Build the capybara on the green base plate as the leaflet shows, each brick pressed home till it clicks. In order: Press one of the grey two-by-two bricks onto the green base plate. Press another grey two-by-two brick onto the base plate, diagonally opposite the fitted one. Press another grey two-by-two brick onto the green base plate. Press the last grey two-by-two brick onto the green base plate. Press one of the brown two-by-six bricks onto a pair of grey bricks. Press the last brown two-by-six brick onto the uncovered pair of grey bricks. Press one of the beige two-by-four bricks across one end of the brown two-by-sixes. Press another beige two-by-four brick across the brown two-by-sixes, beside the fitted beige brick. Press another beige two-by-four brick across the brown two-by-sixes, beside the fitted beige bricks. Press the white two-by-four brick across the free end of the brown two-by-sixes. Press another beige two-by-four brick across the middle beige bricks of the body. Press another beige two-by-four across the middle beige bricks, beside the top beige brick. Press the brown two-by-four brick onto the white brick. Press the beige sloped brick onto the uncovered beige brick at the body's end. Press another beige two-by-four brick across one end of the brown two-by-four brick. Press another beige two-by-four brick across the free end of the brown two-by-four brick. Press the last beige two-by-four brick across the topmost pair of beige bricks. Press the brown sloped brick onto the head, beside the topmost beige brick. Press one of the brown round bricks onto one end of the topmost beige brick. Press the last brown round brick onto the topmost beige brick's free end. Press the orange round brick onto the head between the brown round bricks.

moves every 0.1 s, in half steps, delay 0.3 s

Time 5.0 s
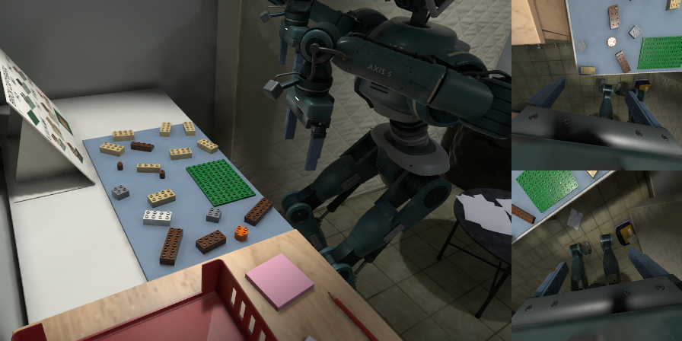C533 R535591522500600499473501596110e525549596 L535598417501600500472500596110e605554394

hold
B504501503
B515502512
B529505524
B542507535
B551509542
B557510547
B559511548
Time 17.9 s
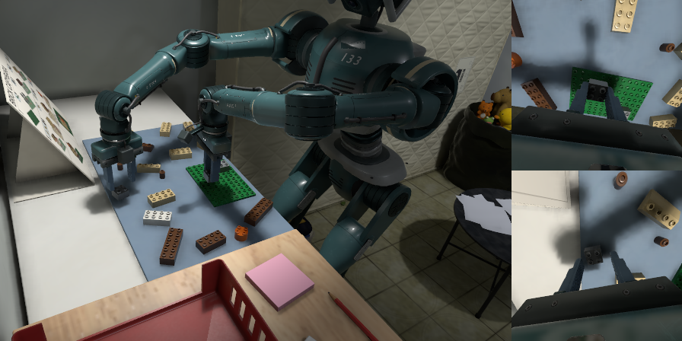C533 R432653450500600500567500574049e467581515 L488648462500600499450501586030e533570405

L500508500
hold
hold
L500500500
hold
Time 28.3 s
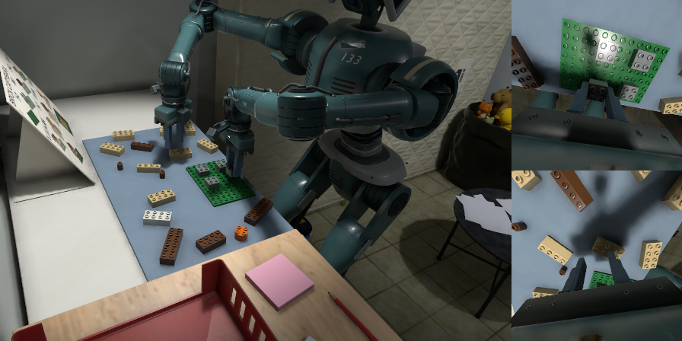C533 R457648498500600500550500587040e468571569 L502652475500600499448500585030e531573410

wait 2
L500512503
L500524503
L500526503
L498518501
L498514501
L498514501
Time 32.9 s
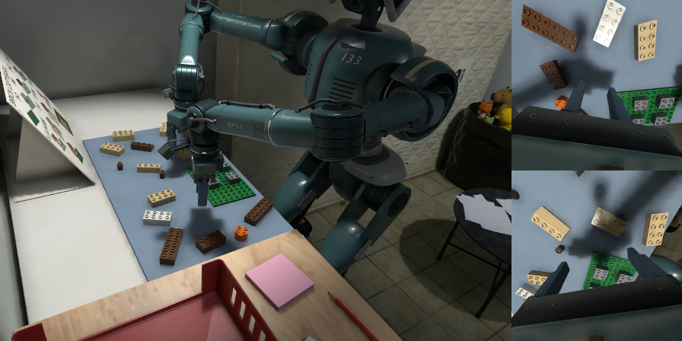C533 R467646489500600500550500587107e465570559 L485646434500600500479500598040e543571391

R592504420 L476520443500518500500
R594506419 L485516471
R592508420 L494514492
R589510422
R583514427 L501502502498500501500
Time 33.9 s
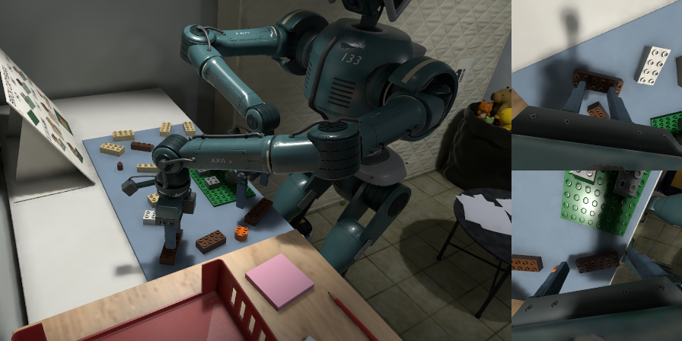C533 R518650446500600501550500587107e473576503 L473654406500600500503500600040e544579391

R498502501
hold
hold
hold
hold
hold
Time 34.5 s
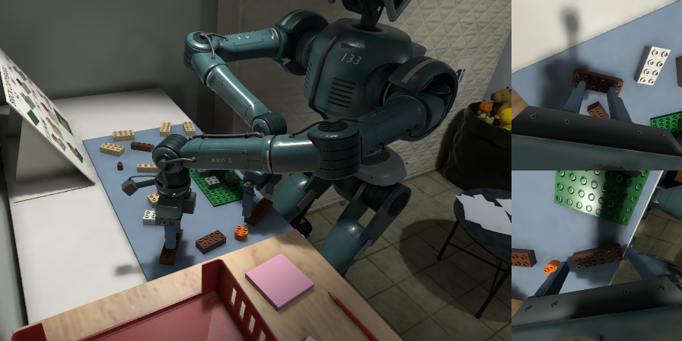C533 R520653443500600500550500587107e475578499 L473654406500600499503501600040e544579391

R501516502
R501530502500502500500
R500532500
R500524500
R501514502
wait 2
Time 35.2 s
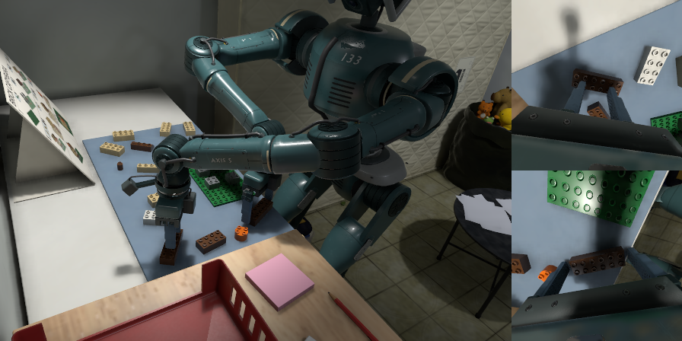C533 R520658443500600500550500586107e475581499 L473654406500600499503501600040e544579391

R500500500500500500460
R500500500500500500460
R500500500500500500460
R500500500500500500460
R500500500500500500490
R500500500500500500490
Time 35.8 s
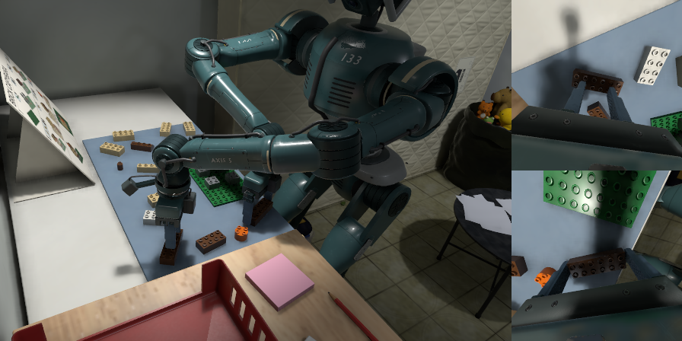C533 R521660443500600500550500586095e475582499 L473654406500600499503501600040e544579391

R499498498500498500490
R499486498500494500500
R495472504500486500500e495472504
R479460522500468500500e481466528
R458456541500450500500e468464553
R440458557502442499500e462462575
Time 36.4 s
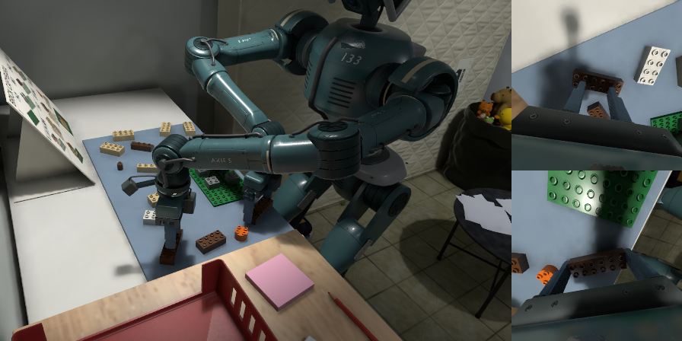C533 R520657443500600500547500588094e475581499 L473654406500600499503501600040e544579391

R429464568502442499500
R423472573500442500500
R423476573500440500500
R428482570503440500500
R432490566503444500500
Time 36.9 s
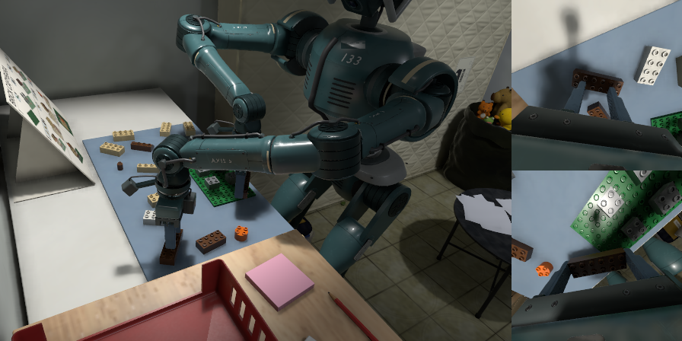C533 R506647457500600499502501600094e467571515 L473654406500600499503501600040e544579390

R447500552500452500500
R466510534500462500500
R482514516501478502500
R494514505
hold
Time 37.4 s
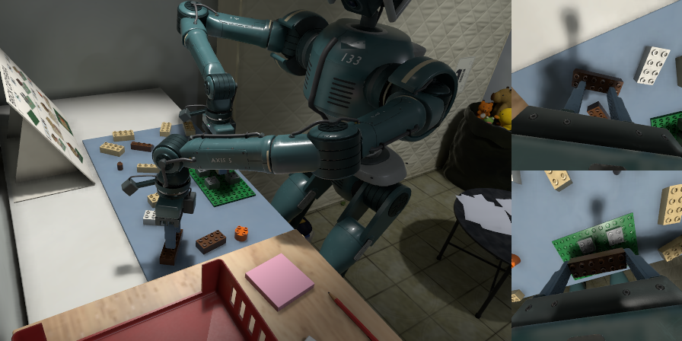C533 R489644473501600499454501589094e463568541 L473654406500600499503501600040e544579390

R502502499500500500500
hold
R499500498
hold
R500500500
hold
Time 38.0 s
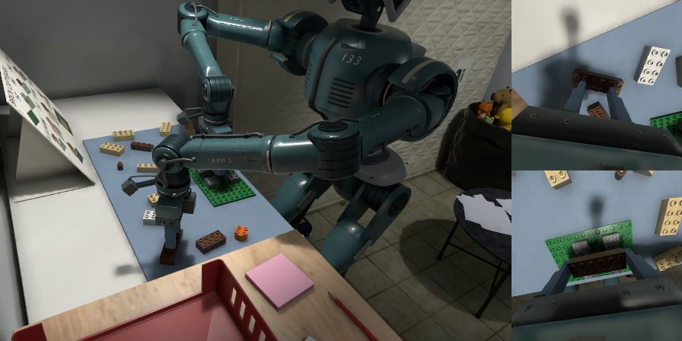C533 R488646475500600499449500586094e463569543 L473654406500600499503501600040e544579390

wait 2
R498514501498500501500 L500500500500500500540
R496526501 L500500500500500500540
R496526501498500501500 L500500500500500500540
R498518501 L500500500500500500540
R501514502 L500500500500500500540
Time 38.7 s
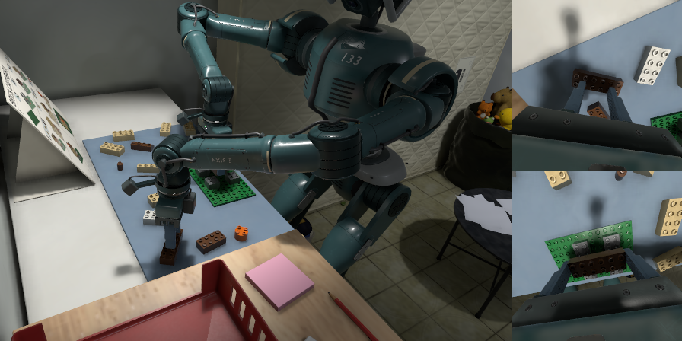C533 R487647475500600499449501586094e463570543 L473654406500600499503501600040e544579390

R500514500 L500500500500500500540
R500516500
R500520500e499504496
R500520500
R500520500
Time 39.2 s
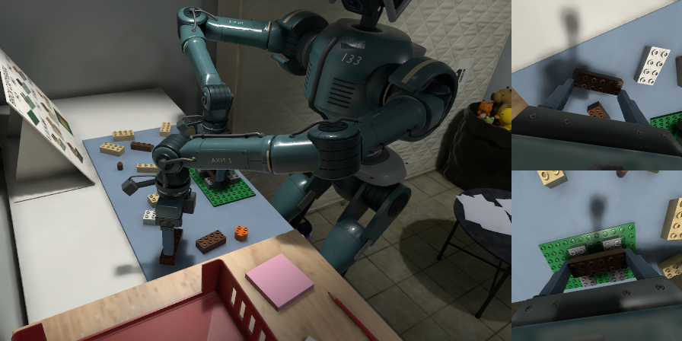C533 R487652475499600498449501586094e463572543 L473654406500600499503501600085e544579391

R500512500
R501502502
R501500502
L500500500
L500514500
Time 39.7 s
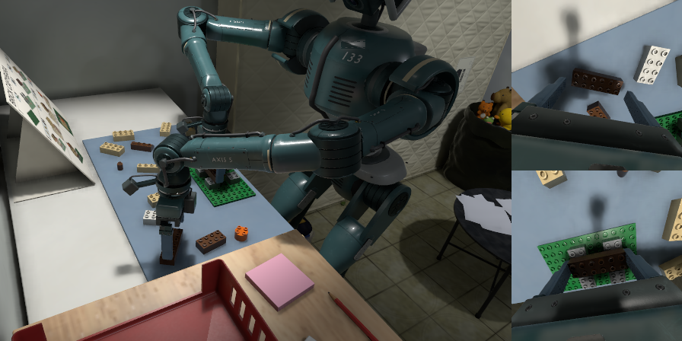C533 R487653475499600498449501586094e463572542 L474654406500600499503501600107e544579391

R500500500 L500528500
L500532500
L500526500
L500514500
hold
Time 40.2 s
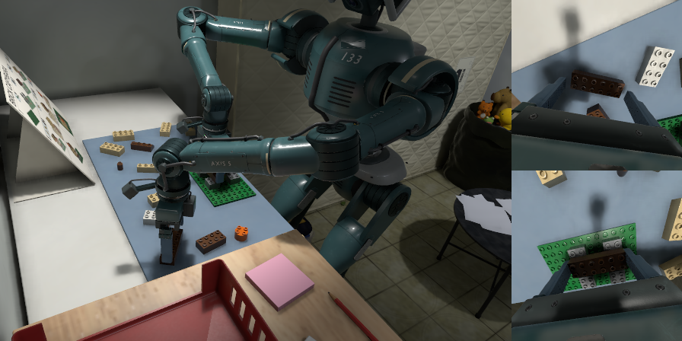C533 R487653475499600498449501586094e463572542 L473657406500600499503501600107e543580391

hold
R500500500500500500510 L500500500501500502460
L500500500501500502460
L500500500500500500460
L500500500500500500460
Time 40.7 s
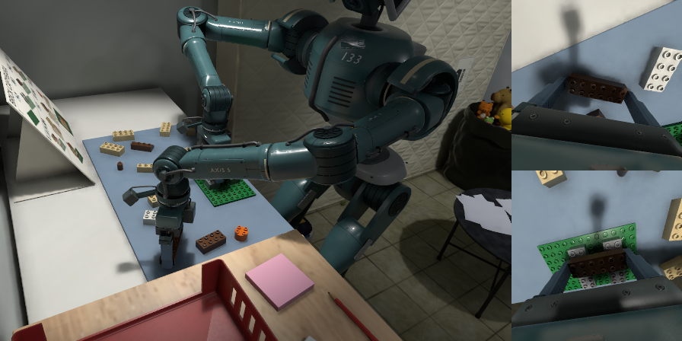C533 R487653475499600498449501586094e463572542 L473661406500600499503501600107e543582392

R500498500 L500498500500500500490
R500486500 L500488500500498500490
R498470501 L501472504500496500490
R493448508500504500500 L506452521500490500500e502464493
R486432518500508500500 L512440541500482500500
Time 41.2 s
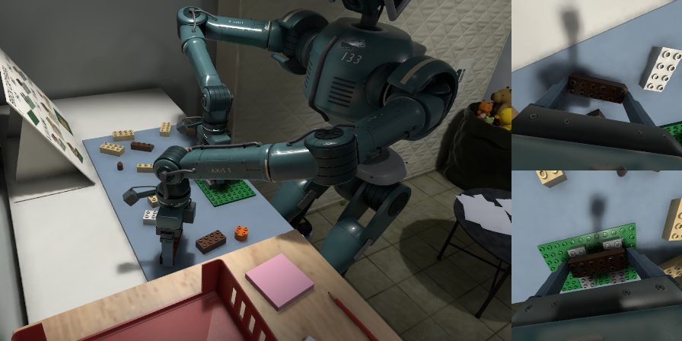C533 R487653475499600498449501586104e463572542 L473660406500600500503500600094e543582391

R470436546500514500500 L522446567500480500500
R453454573502516499500e517476596 L529462589502480499500
R441482587502518499500e524492605 L531476601500480497500
R439502591502518499500e530508603 L530484603500480497500
R439514591502518499500e535516597 L532490602500480500500
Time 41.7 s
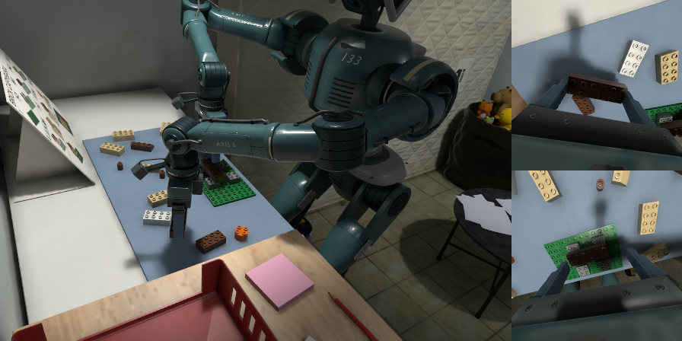C533 R482638482499600498455501589104e464566551 L477648417499600500490500600094e544574390

R439520591500516500500 L532492602501480502500
R439524591500516500500 L533496604502480499500
R441528590502518499500 L532496605502480499500e469488545
R440530588503518500500 L532498605500482500500
R440530588501518502500 L532500602500480500500
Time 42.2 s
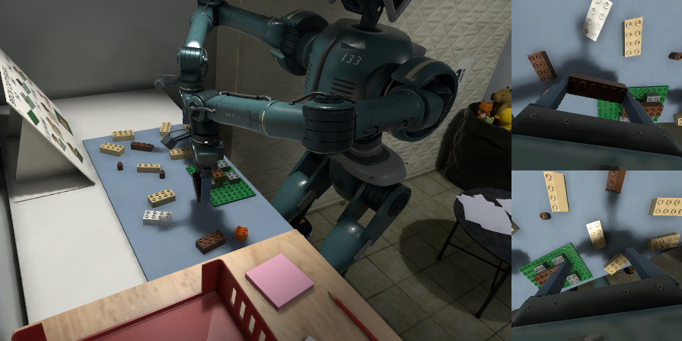C533 R465640506500600498470502595104e473568578 L485644445500600500472500596094e540570395

R442528588500518500500 L531504598502480499500
R443528586502516499500 L528506590502480499500
R452528571502514499500 L522510570501484502500
R465524550501512502500 L513514546501488502500
R483518526 L507516522
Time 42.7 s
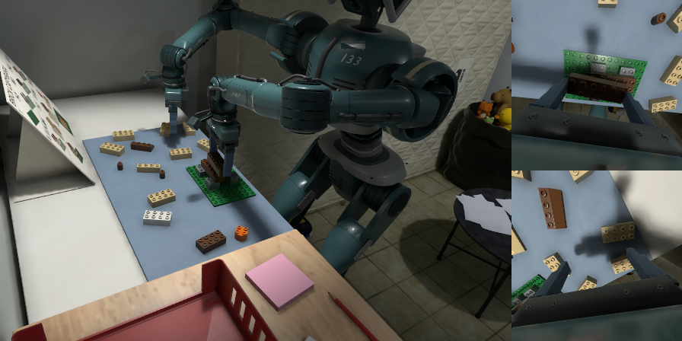C533 R449648531500600499487501599104e484574594 L494644472500600500455500589094e531569409

R495512509e499496498 L501514507500498500500
R500506500
R500502497500500500500
hold
R500500500
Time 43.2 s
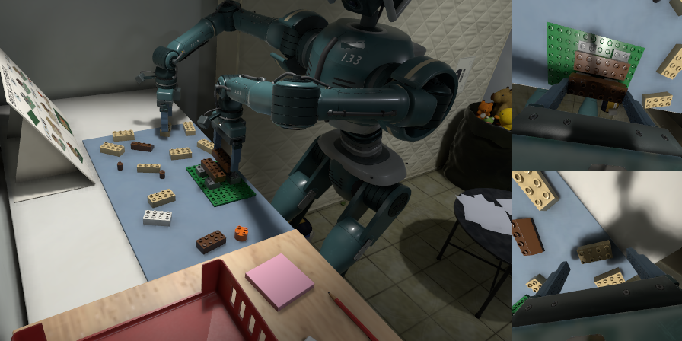C533 R443653540500600499493501600104e487575597 L496647481500600500448500585094e528571416

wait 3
R499514498500500500471 L499512498
R496528498 L499524498
R497532500 L497524500
R500524500 L497518500
R500514500 L498516501
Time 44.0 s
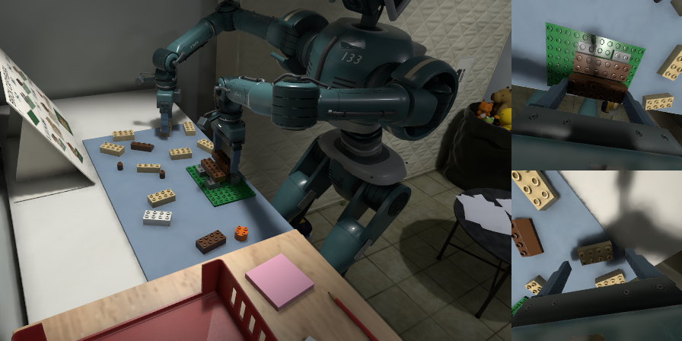C533 R443655540500600499493501600095e487575596 L496649481500600500448500586094e528571416

L500514500
L500514500
L500518500
L499522498498500501500
L499520498
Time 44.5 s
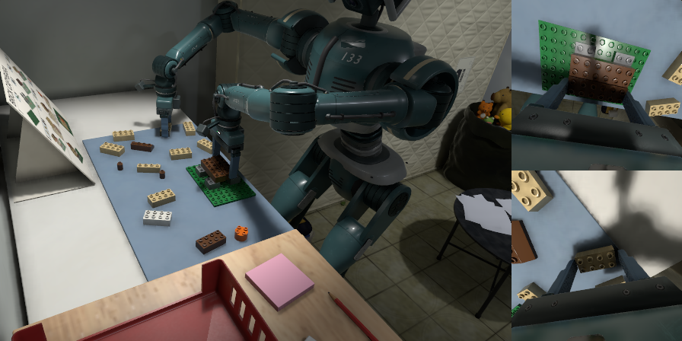C533 R443659540500600499493501600075e485575595 L496653481500600500448500585094e528574417

L500512500
L500502500
L500500500
hold
L500500500500500500500
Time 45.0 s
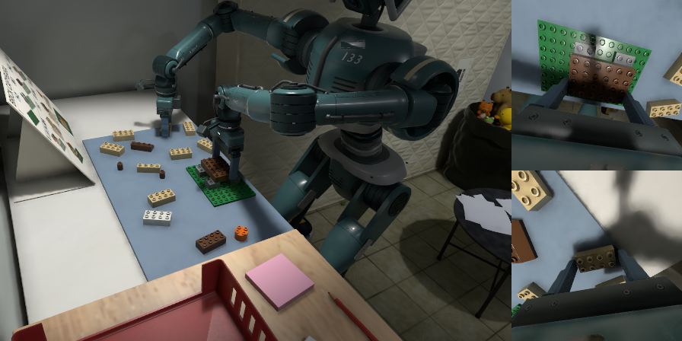C533 R443660540500600499493501600075e485575595 L496654481499600499448500585094e527575417

hold
R500500500500500500460 L500500500500500500510
R500500500500500500460
R500500500500500500460
R500500500500500500490
R500498500500500500490 L500498500
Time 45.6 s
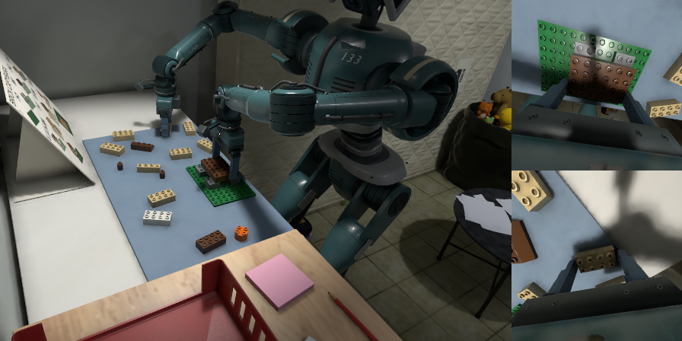C533 R443659540500600499493501600069e485575595 L496654481499600499448500585099e528575417

R502486499500504500490 L500486500
R503472495500512500500e502500503 L499472498500502500500e502478496
R518460478500524500500e502492503 L493452488500518500500e507466489
R535454457501536502500 L483438475500538500500
R550456438501542502500 L470450455500556500500
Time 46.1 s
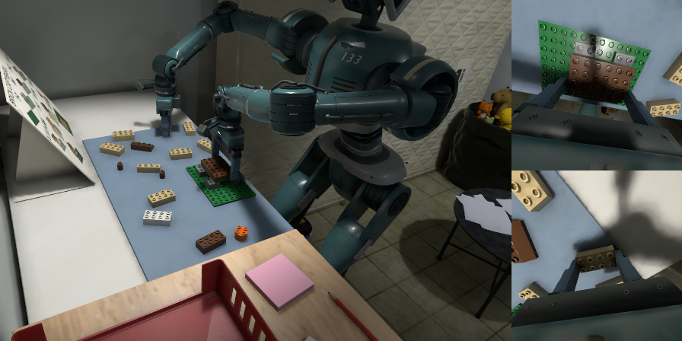C533 R443658539500600499494501600062e486575595 L496653481499600499448500585104e528574417

R559464426500542500500 L459472441499570498500
R562470421499542498500 L453494433499576498500
R565474421499544498500 L451504431500578500500e512510473
R565478421500544500500 L451512431500578500500e510510480
R564480419500544500500 L451516431498580501500
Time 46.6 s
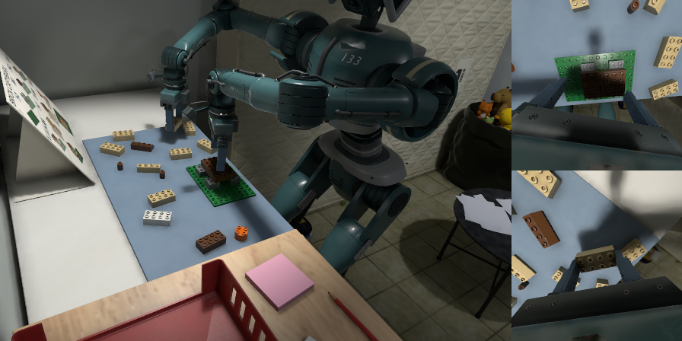C533 R453647527499600500526501597062e484573593 L490641472499600499485500599104e530568411

R564480419500544500500e457478429 L453518433497580500500
R565482421500544500500 L453518433497578500500
R564486422500544500500 L453520433500578500500
R560492427499542498500 L453520433500578500500
R547500443497536500500 L453520433498580501500
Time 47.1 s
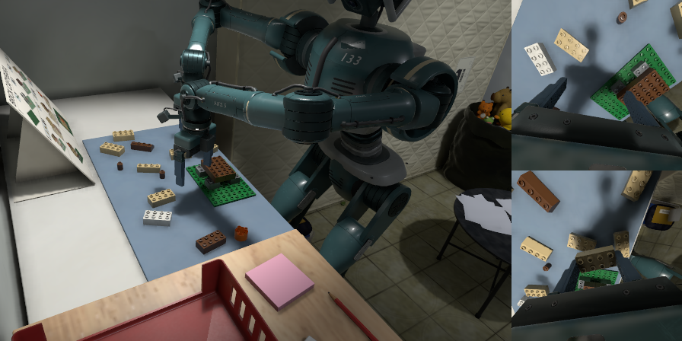C533 R470641505500600500561500579062e473569578 L476644453500600500554500584104e533572406

R532510462497528500500 L455522436498578501500e494516515
R515514480500516500500 L461524444500566500500
R504512492500506500500 L467522455498552501500
R500508500 L483520475498530501500
L493512491
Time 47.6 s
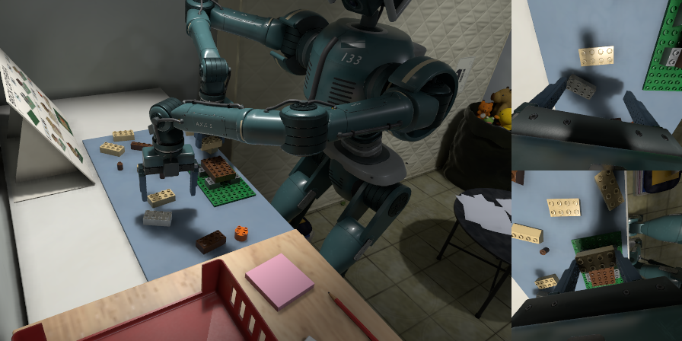C533 R485640489500600500584500554062e466567559 L464650435500600500596500527104e532579408

hold
L498502501
hold
hold
hold
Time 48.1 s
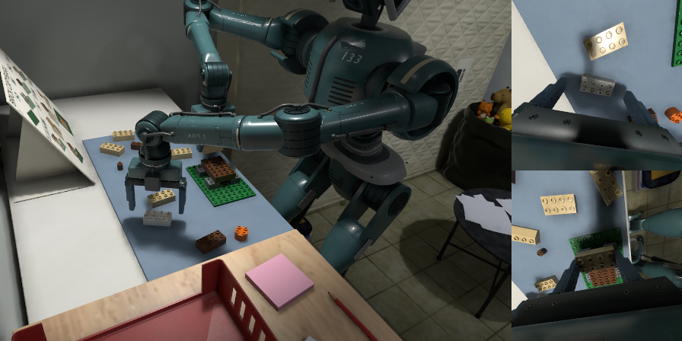C533 R485642488500600500586500551062e465567558 L460654429500600500600500503104e531582411

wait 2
R502512499
R502524499
R502526499
R502520499
R502516499
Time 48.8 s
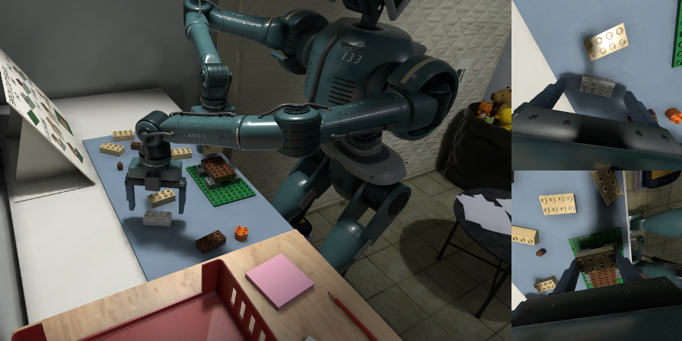C533 R485643488500600500586500551062e465568557 L460654429500600500600500503104e531582411

R502514499
R500514500
R500518500
R500522500 L500502500
R500520500
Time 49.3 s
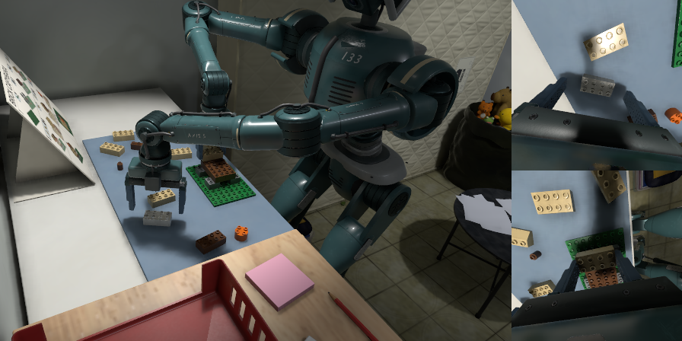C533 R485648487500600500586500551062e465570556 L460654429500600500600500503104e531582411

R500512500
R500502500
R500500500
hold
hold
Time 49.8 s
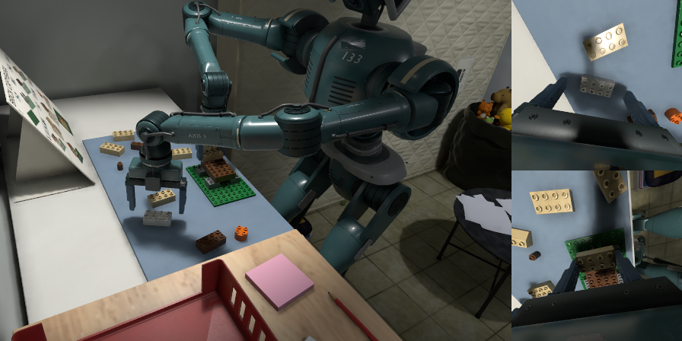C533 R485648487500600500586500551062e465571556 L460654429500600500600500503104e531582411

hold
R500500500500500500513
hold
hold
hold
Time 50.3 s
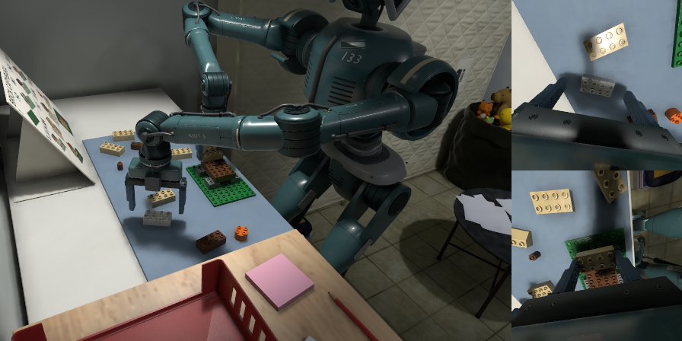C533 R485648487500600500586500551063e465571556 L460654429500600500600500503104e531582411

R500498500
R500486500
R498472501e502478506
R485456510500502500500
R468450520500506500500
R444476536500512500500
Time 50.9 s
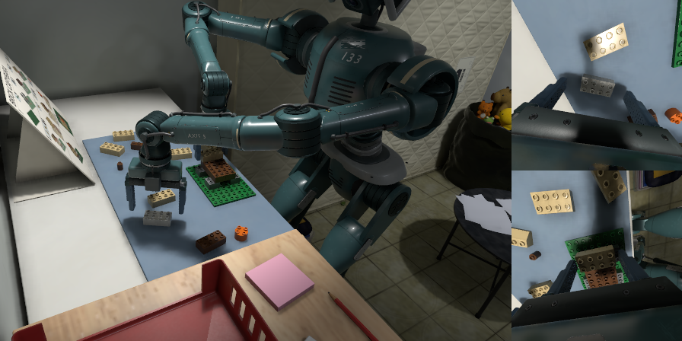C533 R485647487500600500586500551075e465570556 L460654429500600500600500503104e531582411

R426514548500514500500
R421540552502514499500
R424548549502512499500
R441548538501510502500
R460544526500510503500
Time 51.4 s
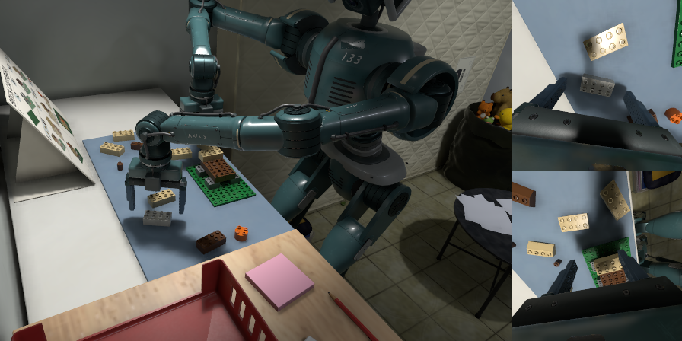C533 R477640493500600500589500546075e468568568 L460654429500600500600500503104e531582411

R480530513
R494516505500502500500
R500506500
hold
hold
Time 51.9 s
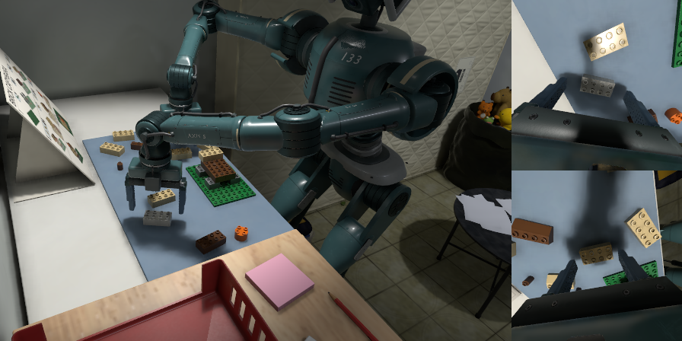C533 R460652504500600500593500536075e471573574 L460654429500600500600500503104e531582411

hold
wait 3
R500516497
R500530497500498500500
R502532499
R501524502e495504491
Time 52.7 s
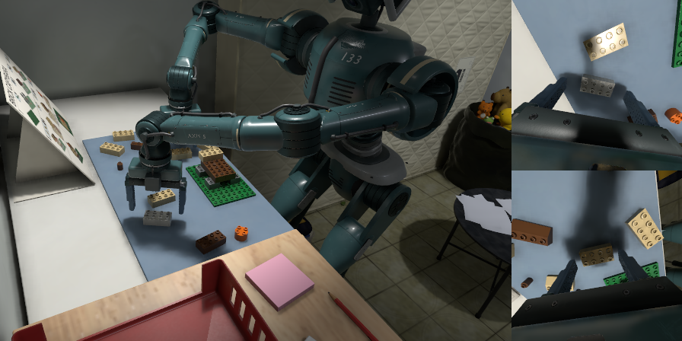C533 R460653504500600500593500536075e470573574 L460654429500600500600500503104e531583411

R500514500
hold
R500500500
hold
hold
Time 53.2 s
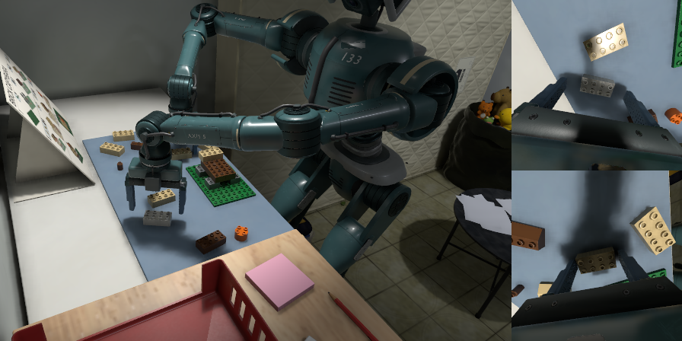C533 R461659503500600500593500537075e469575572 L460654429500600500600500503104e531583411

hold
R500500500500500500460
R500500500500500500460
R500500500500500500460
R500500500500500500460
R500500500500500500490
R500500500500500500490
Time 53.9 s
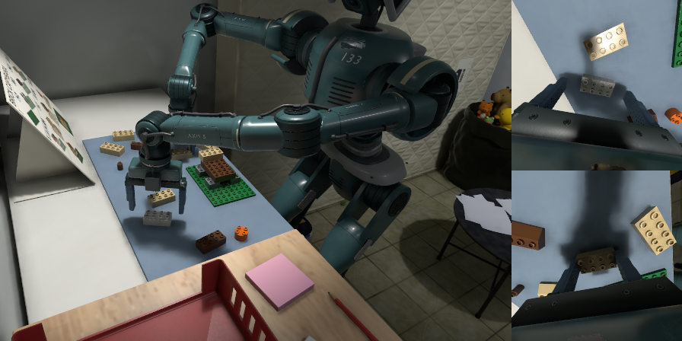C533 R461659503500600500593500537063e469575572 L460654429500600500600500503104e531583411

R500492500500500500490
R500480500
R503458498500496500500
R508434494500494500500
R524424481500492500500
R544428465502492499500
R563444451502490499500e484470454
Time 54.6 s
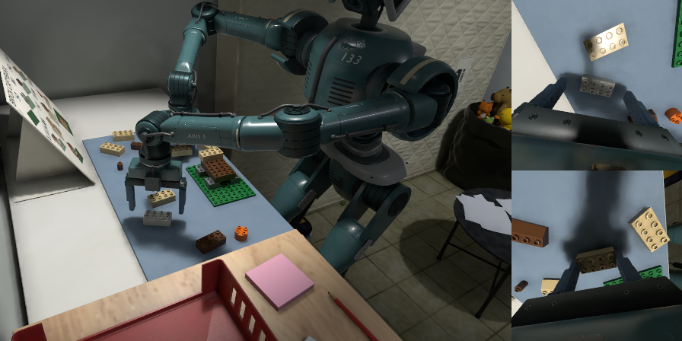C533 R461656503500600500593500537062e470573573 L460654429500600500600500503104e531583411

R574466439500490500500
R580486437500492500500
R579496438500492500500
R566506448499492498500
R547514463499494498500
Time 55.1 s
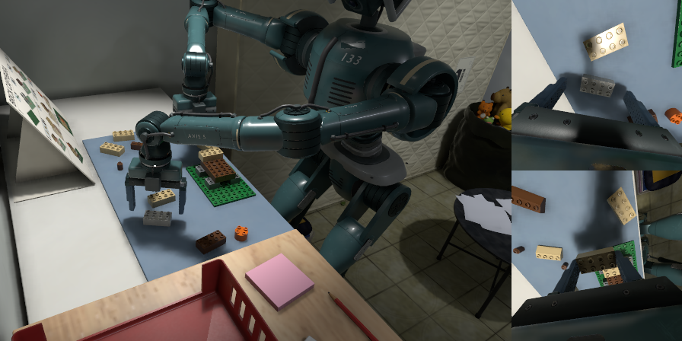C533 R474638493500600500589500546062e467566566 L460654429500600500600500503104e531583411

R527518479499496498500
R511516491e497500487
R502512499
hold
hold
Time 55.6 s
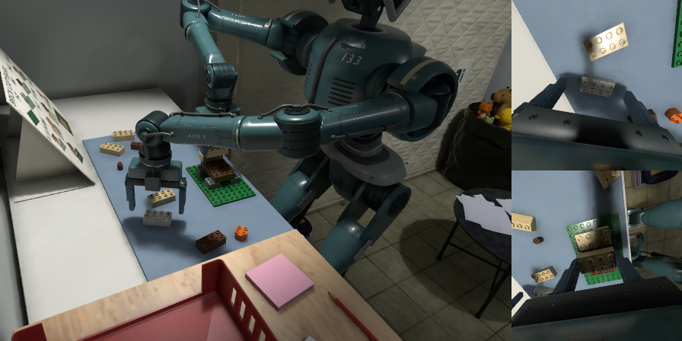C533 R489640481500600500586500551062e464567549 L460654429500600500600500503104e531583411

hold
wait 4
R501512502501500502500
R500522503501498502500
R500524503
R498518501
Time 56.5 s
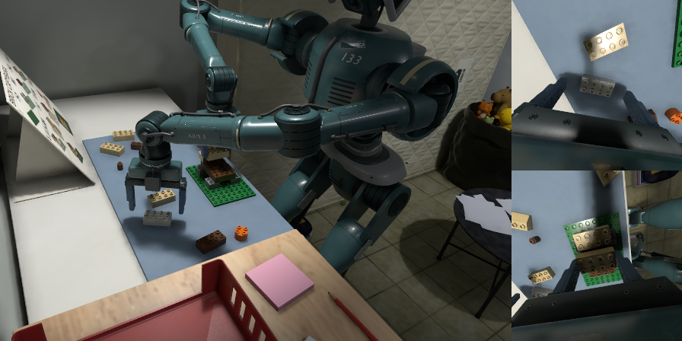C533 R489642481501600500586499551062e464566549 L460654429500600500600500503104e531583411

R500516500
R500514500
R500514500
R500518500
R500524500
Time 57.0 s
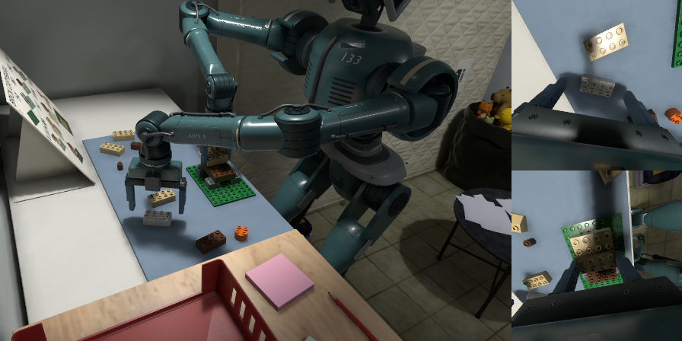C533 R489647481500600501585500552062e463569548 L460654429500600500600500503104e531583411

R500522500
R500512500
R501502502
R501500502
hold
